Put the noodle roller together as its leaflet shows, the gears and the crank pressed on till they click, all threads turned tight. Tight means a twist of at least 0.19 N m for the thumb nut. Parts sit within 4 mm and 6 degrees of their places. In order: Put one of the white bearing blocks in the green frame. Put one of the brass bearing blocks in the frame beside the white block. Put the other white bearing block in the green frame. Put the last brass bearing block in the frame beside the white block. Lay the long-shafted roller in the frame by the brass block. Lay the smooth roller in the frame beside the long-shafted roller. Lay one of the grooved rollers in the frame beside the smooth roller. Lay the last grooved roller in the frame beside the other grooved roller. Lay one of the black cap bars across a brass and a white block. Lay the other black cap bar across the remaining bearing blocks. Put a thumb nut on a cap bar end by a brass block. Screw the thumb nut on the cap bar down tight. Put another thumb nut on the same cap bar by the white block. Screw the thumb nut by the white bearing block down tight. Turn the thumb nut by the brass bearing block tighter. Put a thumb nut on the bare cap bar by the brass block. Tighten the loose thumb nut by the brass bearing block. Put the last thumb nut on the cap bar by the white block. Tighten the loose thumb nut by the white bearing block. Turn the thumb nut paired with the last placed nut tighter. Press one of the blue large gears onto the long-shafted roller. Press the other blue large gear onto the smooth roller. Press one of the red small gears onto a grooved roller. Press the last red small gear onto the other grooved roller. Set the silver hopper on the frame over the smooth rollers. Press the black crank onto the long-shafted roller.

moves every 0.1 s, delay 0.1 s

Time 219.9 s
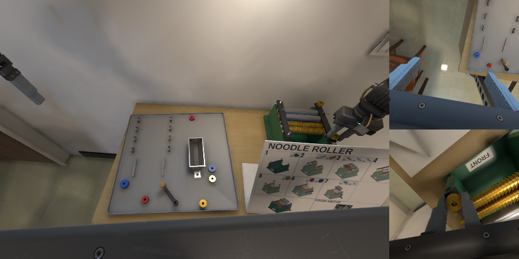C556 R629634332500600500410500544024e650544280 L393572319500600500599500489110e362497265 E497556

R500500500500506500500
R500500500500508500500
R500500499500508500500
hold
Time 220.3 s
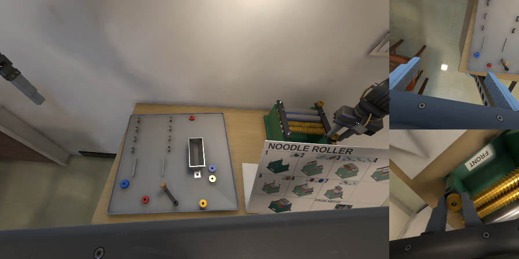C556 R629634332500600500413500550024e650544280 L393572319500600500599500489110e362497265 E497556

hold
hold
R500500500500501500513
hold
hold
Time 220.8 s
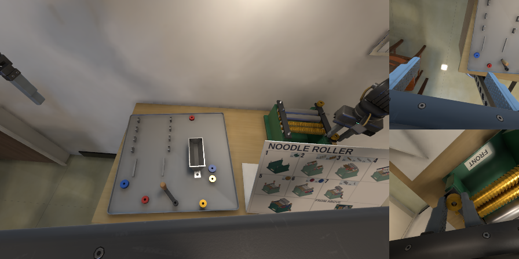C556 R629634332500600500414500552024e650544280 L393572319500600500599500489110e362497265 E497556

hold
hold
hold
R500490500
R500481503500502500500
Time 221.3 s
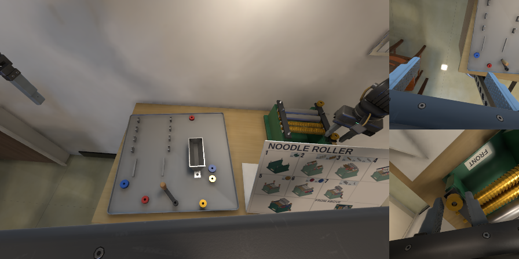C556 R629635332500600500415500552037e650544280 L393572319500600500599500489110e362497265 E497556

R501480514500506500500
R502485527500510500500
R503492544499516500500
R504497559500522500500
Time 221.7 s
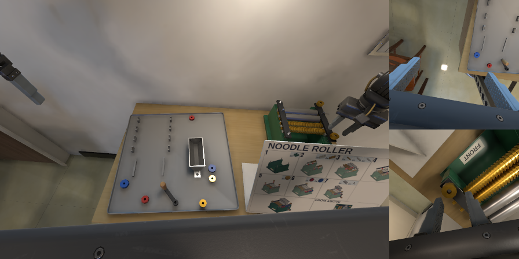C556 R630628338500600500419499559037e649542283 L393572319500600500599500489110e362497266 E497556

R505500566500525499500
R506501565500525499500
R504504555500520499500
R503510541501515500500
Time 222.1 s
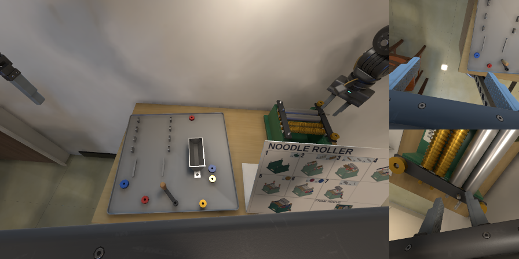C556 R632627362500600499442500581037e634541304 L393572319500600500599500489110e362497265 E497556

R502516524501509500500
R503519510
R502513502500501499500
R501505500
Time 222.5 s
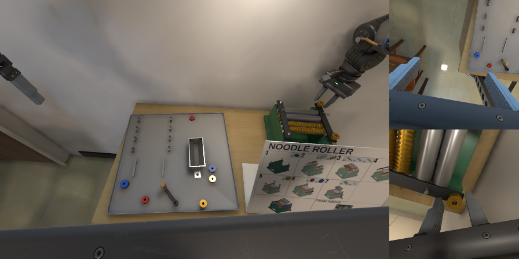C556 R632632373499600500454500589037e623546315 L393572319500600500599500489110e362497265 E497556

hold
R500500499
hold
R501500500500500500475
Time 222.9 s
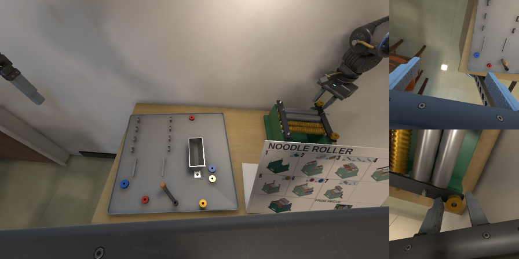C556 R632634374500600500454500589037e623547316 L393572319500600500599500489110e362497265 E497556

hold
R500500500
hold
hold
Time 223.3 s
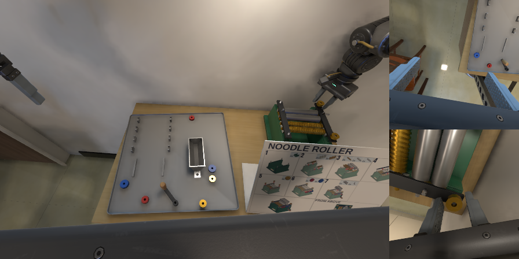C556 R633634374500600500454500589037e622547316 L393572319500600500599500489110e362497265 E497556

hold
hold
hold
hold
hold
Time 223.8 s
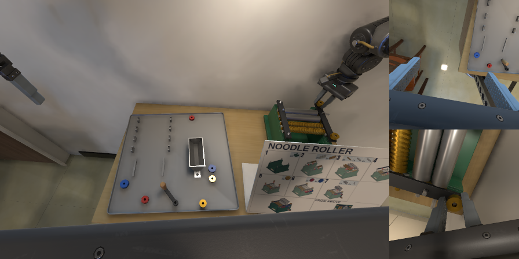C556 R633634373500600500454500589025e623547316 L393572319500600500599500489110e362497265 E497556

R500500500500515500500
R500500500500529500500
R500500500500537500500
R500500500500536500500e500502501
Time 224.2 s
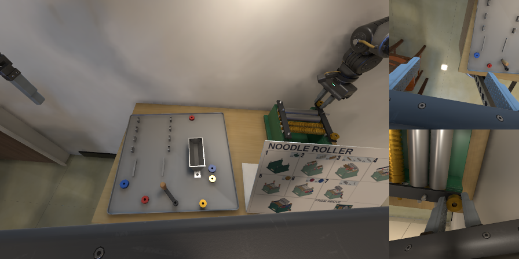C556 R632634373500600500477500597025e623548316 L393572319500600500599500489110e362497265 E497556

R500500500500500500500
hold
hold
hold
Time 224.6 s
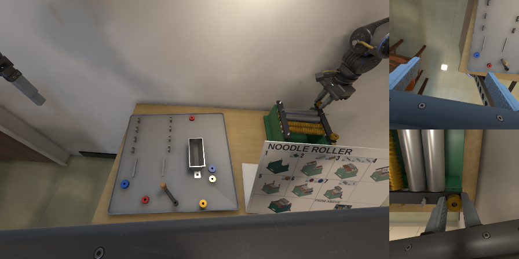C556 R633635374500600500484500599024e623548316 L393573319500600500599500489110e362497266 E497556

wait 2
R500500499500503500500
R500500499500506500500
R500500499500508500500
R500500500500508500500
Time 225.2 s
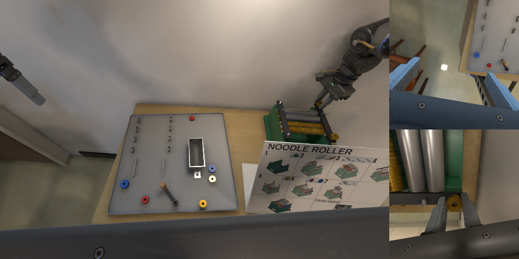C556 R633635374500600500488500599024e623548316 L393573319500600500599500489110e362497265 E497556

hold
hold
hold
R500499499500502500513
hold
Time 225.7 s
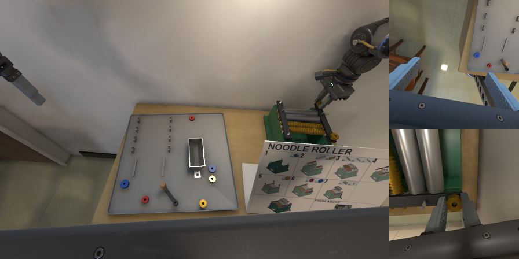C556 R633635374500600500492500600024e623548316 L393573319500600500599500489110e362497265 E497556

hold
hold
hold
hold
R499491500
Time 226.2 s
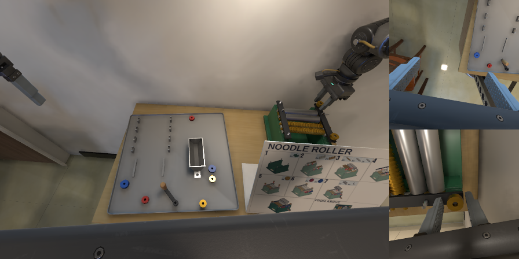C556 R633634373500600500494500600037e623548315 L393573319500600500599500489110e362497265 E497556

R497483499500499500500
R488480496500497500500e505482494
R477485491500495500500e509481490
R461490485500492500500e511484488
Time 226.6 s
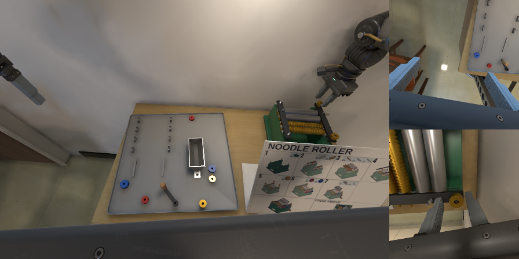C556 R629628373500600500491500600037e624544314 L393572319500600500599500489110e362497265 E497556

R449494481500489500503e510487489
R440496478500487500500e505490494
R437496477499487500500e498485499
R436497476499486501500e492488505
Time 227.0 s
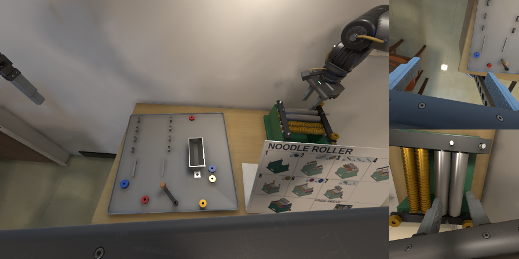C556 R609626365501600501476500597040e628538310 L393572319500600500599500489110e362497265 E497556

R435497476499486501500e488491509
R435497476499486501500e485494512
R436497476500486501503e479494516
R436497476500486501500e473494519
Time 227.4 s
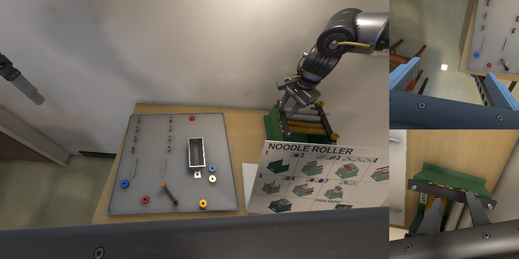C556 R584624355500600500458500591043e624534313 L393572319500600500599500489110e362497265 E497556

R435497476500486500500
R435498476499486500500
R435499475499486501500
R438503471499486501500
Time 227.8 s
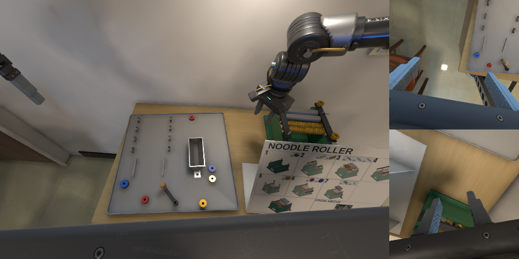C556 R558623345501600500441500581043e611532321 L393572319500600500599500489110e362497265 E497556

R442509467499486501503e452503522
R447516462500486500500e452508521
R453523459500486500500e453514519
R460529455500487501500e455522516
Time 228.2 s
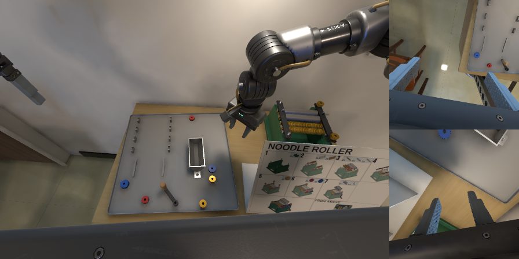C556 R535628331501600500427500568046e593533330 L393573319500600500599500489110e362497265 E497556

R467534453499488501500
R472537451499488500500
R475539452500489500500
R478538458500490501500
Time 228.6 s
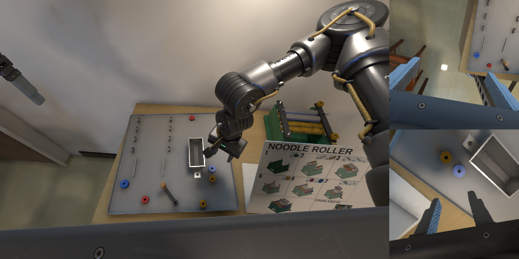C556 R522642312500600500416501554046e573544336 L393573319500600500599500489110e362497265 E497556

R483536466500492501500
R490530479
R496523491
R499513498500500500500
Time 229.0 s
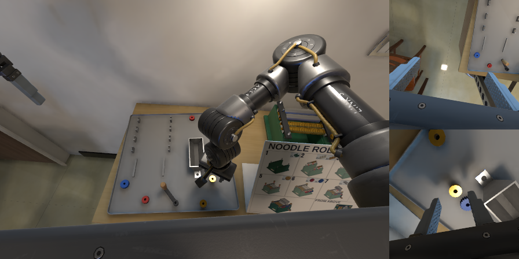C556 R516655300500600500412500547046e559560336 L393573319500600500599500489110e363497265 E497556

R501505500
hold
hold
hold
